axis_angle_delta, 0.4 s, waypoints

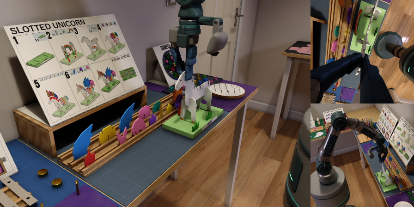R 511 -100 203, -1 0 -100, -98 18 1, 4. Base. Camera 245 666 471, 40 -82 -41, -90 -45 0

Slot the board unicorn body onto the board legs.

position: 0.0 0.0 -1.0; rotation: 0.94 -0.33 -0.01 0.4; gripper: 0.0
base: 0.0 0.0 -0.1
